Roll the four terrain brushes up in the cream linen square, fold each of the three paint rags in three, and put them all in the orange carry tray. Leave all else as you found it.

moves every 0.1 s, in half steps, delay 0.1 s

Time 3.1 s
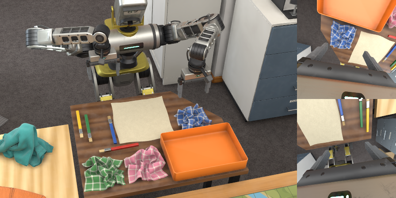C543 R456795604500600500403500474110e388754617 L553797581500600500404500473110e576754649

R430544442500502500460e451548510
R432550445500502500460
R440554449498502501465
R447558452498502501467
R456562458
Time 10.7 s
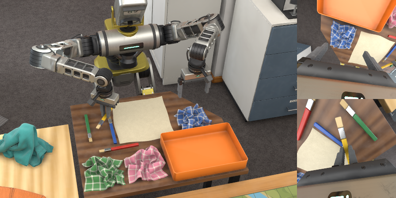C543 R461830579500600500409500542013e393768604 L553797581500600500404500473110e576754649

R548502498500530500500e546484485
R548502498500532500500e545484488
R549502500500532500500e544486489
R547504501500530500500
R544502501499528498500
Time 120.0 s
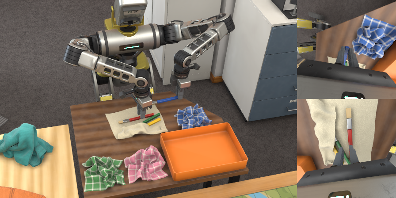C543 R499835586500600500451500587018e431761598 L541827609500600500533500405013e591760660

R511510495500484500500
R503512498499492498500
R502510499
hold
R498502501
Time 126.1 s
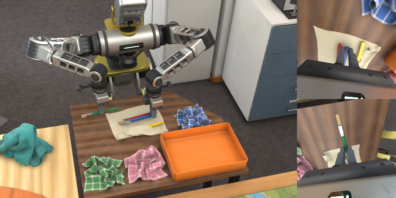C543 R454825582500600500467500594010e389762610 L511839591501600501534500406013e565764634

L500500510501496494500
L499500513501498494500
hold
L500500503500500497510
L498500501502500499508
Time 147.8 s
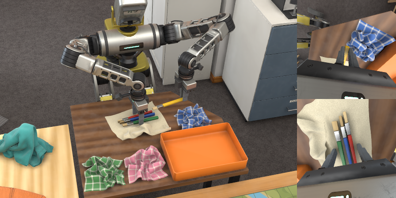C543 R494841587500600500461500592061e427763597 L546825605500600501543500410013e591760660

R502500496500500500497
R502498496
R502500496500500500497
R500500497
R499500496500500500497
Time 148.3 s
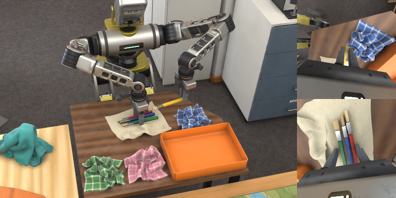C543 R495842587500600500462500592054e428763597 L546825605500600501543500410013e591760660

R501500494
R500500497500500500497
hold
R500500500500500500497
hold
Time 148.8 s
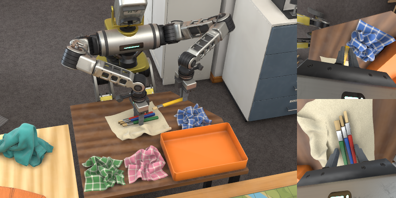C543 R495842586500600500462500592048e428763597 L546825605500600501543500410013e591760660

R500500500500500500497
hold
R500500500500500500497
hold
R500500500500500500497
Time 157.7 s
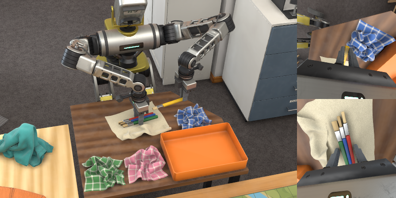C543 R495842586500600500462500592044e428763597 L546825605500600501543500410013e591760660

R500470500
R500464500
R493468500500496500500 L499500498
R484476502500492500497e482486510 L496500498
R468480500500484500500 L491502494498502501500
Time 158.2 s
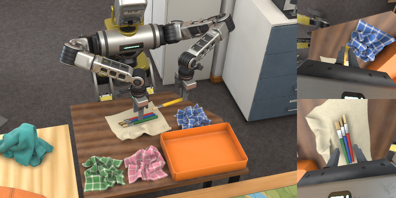C543 R494834586500600500460500592044e426761598 L546825605500600501543501410013e591760660

R454480501500476500500 L487504492e490494490
R442482501500470500500 L482506488500502500500
R437484500500466500500 L478506486500502500500
R437490500500462500500 L476506487500504500500
R440492501500462500500 L476506487
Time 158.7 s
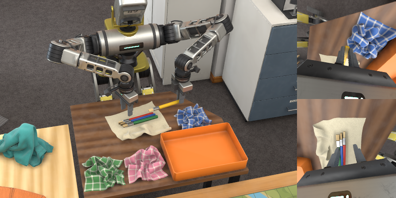C543 R480829586500600500438500578041e413760601 L542827602500600500541500409013e588759657

R448494502501466502500 L474508487
R456496504501468502500 L474508487
R463500504498470501500 L469506487500502500500
R467500506500472500497e469506512 L464506486
R469500505500472500500e470504513 L459508483
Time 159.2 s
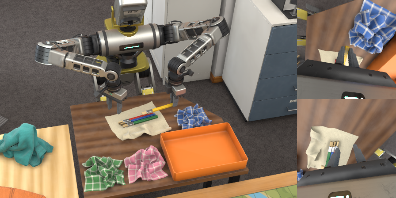C543 R468828587500600500416500555041e399763604 L534829599500600501540500408013e583759650

R468500503500472500500 L456510482
R469500505500472500500 L453510482498502501500
R472500505500472500500 L453510482
R475500506501470502500 L455510481e460500472
R476500504501470502500 L457512484e460500474
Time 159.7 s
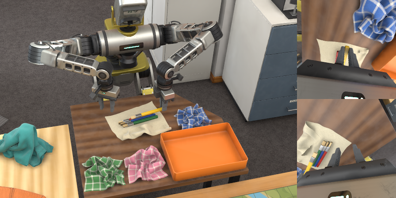C543 R459828588500600500405500531038e391766607 L522831594500600500539500408013e574760642

R481500504500472500500 L464512486
R483500504500472500500 L468510489
R486500505500472500500 L477510492
R492502506500472500500 L485512493
R497502507500472500500 L493512497
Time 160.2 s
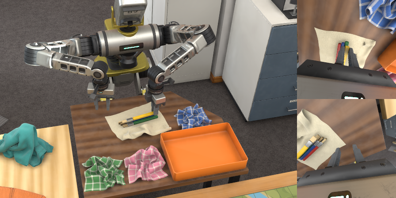C543 R455828589500600500400500504038e386769609 L513834590500600500539500408013e566761636

R499502506500472500500e498498501 L499512498
R498504504500470500500 L500512500
R498504504500472500500 L500512500
R500504503500478500500 L501510502
R500504503500486500500 L501508502
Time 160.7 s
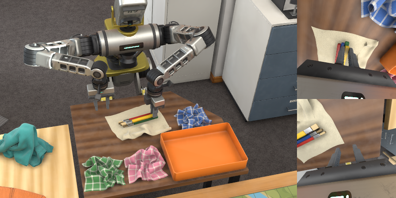C543 R454829591500600500403500478038e385770609 L512838590500600500539500408013e565762635

L500504500
R500500500500498500500
hold
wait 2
L500502500
hold
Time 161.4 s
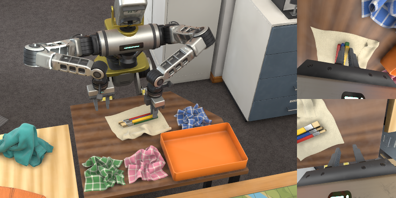C543 R454829591500600500404500473038e384770609 L512838590500600500539500408013e565762635

L501502502502502499510
L498500501500502500506
L498500501500500500500
hold
hold
hold
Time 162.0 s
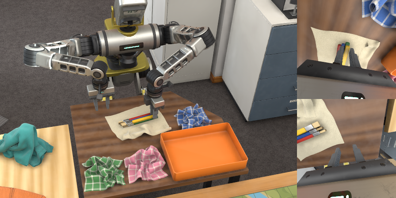C543 R454829591500600500404500473038e384770609 L512839590500600500538500408019e565763635

L500492500500502500500
L500484500500504500500
L502476499500508500500
L500474500500512500503
L500480503500516500500
L501488504500520500500
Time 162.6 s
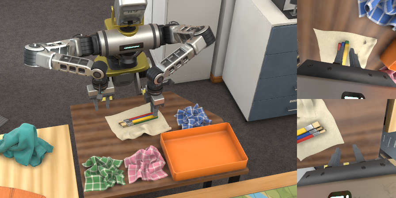C543 R454829591500600500404500473038e384770609 L512834590500600500533500406022e565761636

R503502500 L501492509500522500500
R504502502497500500500 L500494514497524500503
R504502502 L499494520497526500500
R506502501497500500500 L501494522497528500503
R507502500497500500500 L500496524497528500500
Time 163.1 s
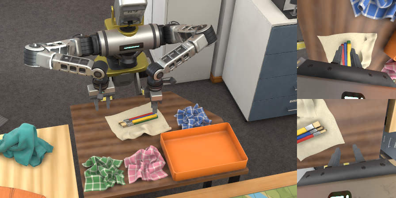C543 R455829591500600499404500473038e385770609 L512832593500600499512499401025e568761637

R506502501 L500498524496530498500
R507504503497498500500 L500498527498530497500e508490511
R507504503496498498500 L498498528498530497504
R507504503496500498500 L498496528496532498500
R508504501496500498500 L500498527496532498500
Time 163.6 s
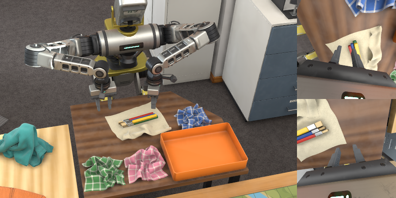C543 R457830592501600496404500472038e386770608 L512831600502600495484496401032e571759640

R508504501496500501500 L498498526498530497500
R508504501496498501500 L497498524498530497503
R508504501496498498500 L498500521497530495500
R507504503496500498500 L497500520497530495500
R507506500494500499500 L494502516497530495500
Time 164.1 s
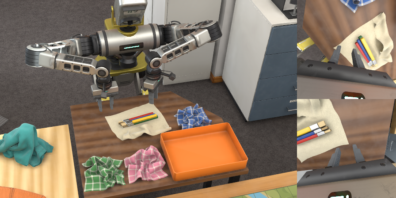C543 R459831592502600493404500471038e387770608 L512830607503600491456493410035e573758642

R510506500494498499500 L493504515495532496500e498494504
R511506502493498497500 L492508516495534496500
R511508502493498497500 L490510517495536493503
R510510500492498499500 L488512514495534493500
R510510500492496499500 L488514511495532493500
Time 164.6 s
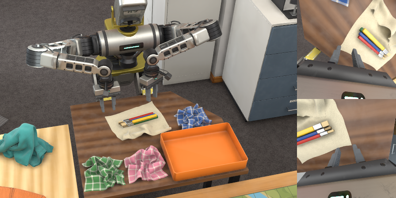C543 R461833592504599487404500470038e388769607 L510832612504599486430493429038e573758643

R511510502493496497500e506494498 L491516511495530493500
R508512501493498497500 L492516510495524493500
R506514501 L493518507497516495500
R503516500497500500500 L495518503499510498500
R502518499 L498520501
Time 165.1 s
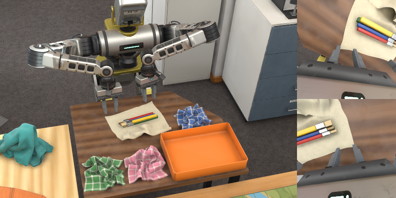C543 R464836593506598481405499468038e390769606 L507836614506598480415495448038e571759640

R500520500 L500522500
R500518500 L500518500
R500514500 L500512500
L500506500
hold
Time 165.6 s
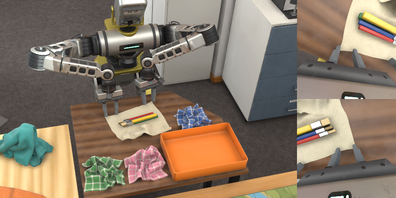C543 R464841593506598480405499468038e391771604 L507841614505598480414495450038e570761638

hold
R500500500
R503504498 L498504494
R507506495 L496508488
L498508490
R503500498500500500496 L499506496500500500496
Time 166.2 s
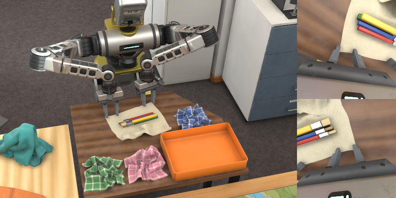C543 R465842592506598480405499468038e391771604 L507842613505598480414495450038e570762638

L498508497
R506500501500500500496 L495506496
R506500501 L495506496500500500496
R506500501500500500496 L495506496
R506500501 L495504496500500500496
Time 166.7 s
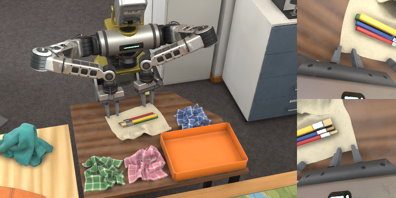C543 R466842592506598480405499468026e393771603 L506842612506598481414495449030e568762637

R506500501500500500496 L493504497
R506500501 L493504497498500501496
R507500503500500500496 L496506498
R507500503 L496506498501500502496
R506500501500500500496 L495506496
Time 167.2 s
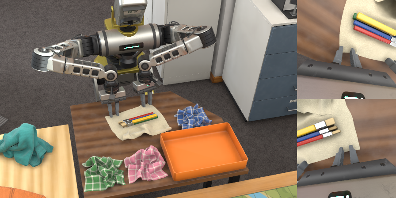C543 R467842593506598480405499468018e394770602 L505842611506598480414495449019e567762636

R504502502 L495506496500500500496
R504502502500500500496 L495506496
R503500500 L496506498498500501496
R503500500500500500497 L497506500
L498506501501500502497
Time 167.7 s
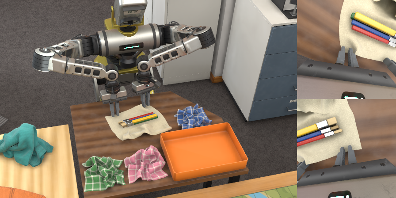C543 R468842593505598480405499468005e396770602 L503842611506598480414495449011e566762635

R500500500500500500497
L500504500500500500497
hold
hold
hold
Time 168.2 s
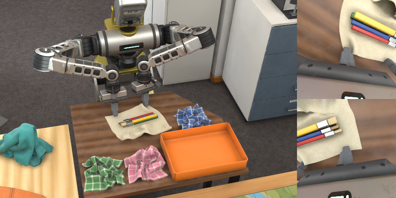C543 R468842593505598480405499468000e396770602 L503842611506598480414495449000e566762635

R500500500500500500507 L500502500500502500507
R499498498 L498494501502502499500
R496494498502500499513 L500482503502500496513
R490490497 L501470502503500493500
R488490496502498499515 L500466500501500492513
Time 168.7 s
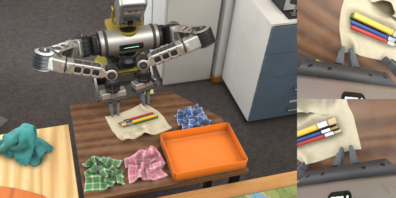C543 R468841593506598481405500469017e395770602 L503840611508598481414497450013e565761635

R485494496 L491476491
R485498496500500500506 L485490486500500497506
R488502496 L483498483
R490504497 L484498484
L489500491
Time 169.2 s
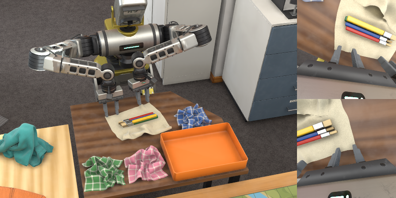C543 R464840592506598481405500468038e391771604 L500835608511598482414501450032e561759635

hold
hold
L502500499
L502502499498500501506
R502500499 L508508504500498503500
R503502500 L512514511
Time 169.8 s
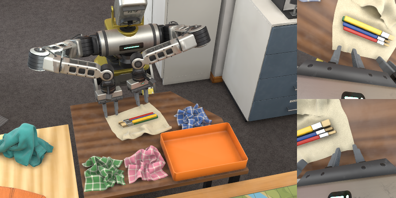C543 R464840592506598481405500468038e390772604 L499835607511598482413500450038e560760634

R503504500 L511520509
R501504502 L506522505
R500508500 L504524502
R500510500 L500524500500500500503
R500508500 L498516501
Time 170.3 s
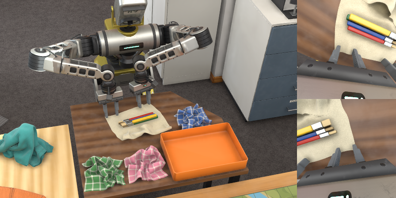C543 R464841592506598481405500468038e391772604 L502841609510598482414499449038e562762634

hold
L500504500500500500497
hold
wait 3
R500504500
L500504500500498500503
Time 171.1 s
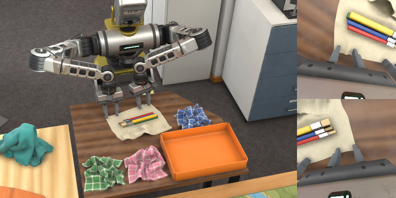C543 R464842592506598481405500468038e391772604 L502842609510598482414500449038e562763633

R500506500 L500506500
hold
L500506500501500502497
R500506500500500500496
R503506500 L500506500500500500496
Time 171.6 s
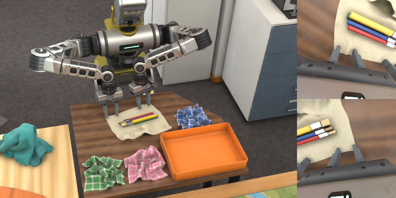C543 R464842592506598481405500468038e391772604 L502842609510598482414500449038e562763633

hold
R503506500502500499496 L499504498500500500496
R503506500
R503506500500500500496 L499506498501500502496
R506506501 L499506498
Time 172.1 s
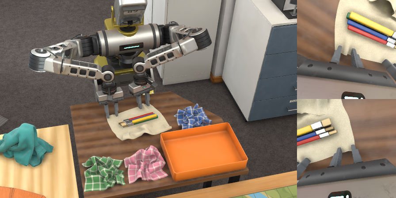C543 R465842592507598481405500468026e391772604 L501842609511598482414500449027e561763633

R504506502500500500496 L499506498500500500496
R503506500
R503506500502500499496 L499506498500500500496
hold
R503506500500500500496 L499506498501500502496
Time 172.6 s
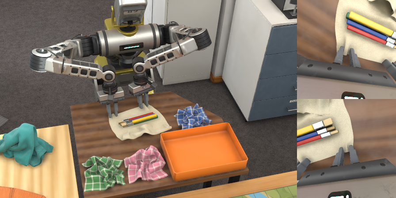C543 R466842592507598480405500468018e392772603 L501842609511598482414500449019e561763633

R503506500
R503504500501500502496 L499506498500500500496
hold
R500504500502500499497 L500506500500500500497
hold
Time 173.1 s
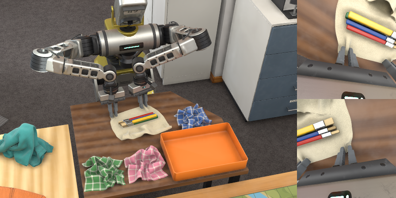C543 R467842593506598481405500468006e393772603 L501842608510598482414499449011e561763633

R499504498500500500497
hold
R497506500 L502506499500500500497
L502506499500500500506
L503506500502500499490
hold
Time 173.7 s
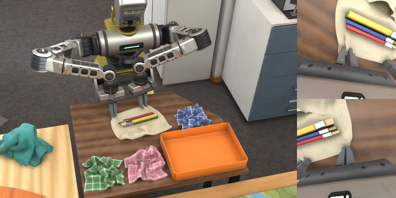C543 R467842593507598480405501468003e393772603 L501842608510598481414499449010e561763633

hold
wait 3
R498500497505500504500 L503498498505500504500
R499490496512498506500 L503488498512502506500
R500478493520498511500 L505476494520502508500
R499470488525498512500 L508468490527504510500
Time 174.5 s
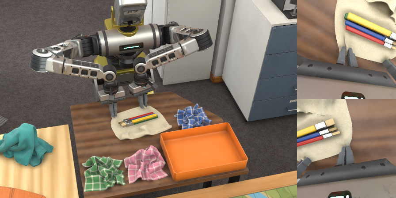C543 R467841592506599485405501467002e393772603 L501841608507599485414499450009e563764633

R502468486528498512500 L510468486529506514500
R503474483531498513500 L510470486529506514500
R506480481531496513500 L511474485529506514500
R505482479531496513500 L512480482529506514500
R506486477529498514500 L514484478529508514500
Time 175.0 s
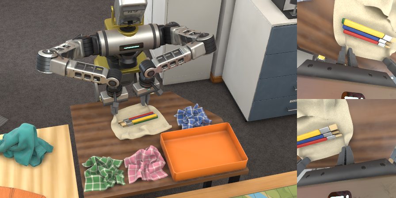C543 R468834589496599511406500465002e401771599 L502833604494599510412500453009e568770633

R506488477529498514500 L513488476531508513500
R507490475529498514500e556506483 L514490475531508513500
R508494473529498514500 L514492475531508513500
R508498473529498514500 L515496472530506511500
R506502474531498513500 L516500471530504511500
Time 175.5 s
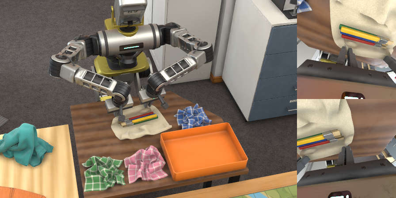C543 R471831583485591538407500464002e415773594 L505830598483591537409499459009e565778628

R506506474531496513500 L516504471531504513500
R507510475529496514500e577528492 L515508472530504511500
R503512480522496511500e572506501 L512508479523504508500
R502506486515498507500e562488508 L511506488516502506500
R500500490e536488506
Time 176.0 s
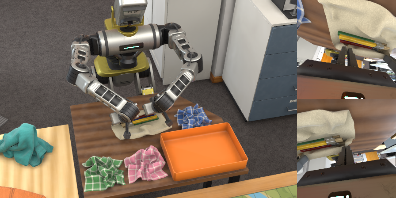C543 R474832577476576560408500462002e434780591 L508831590475577559408500461009e554788622

Re512492504 L506502498503502500500
L503500500
hold
hold
R500502490496498501500 L507500493498500497500
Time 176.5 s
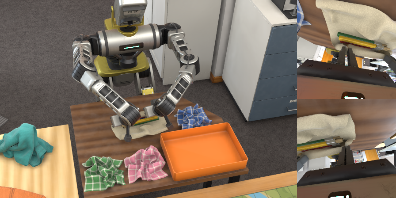C543 R474832576475574562408501462002e438778592 L508832589474574562408500461009e552790621

R506504484490498500500 L508502484495500496500
R507506483488498496500 L509504481492502496500
R506506481488498496514 L508504484490502497510
R506502484 L506504488492500496508
R506500488497500500515 L504504492493500497513
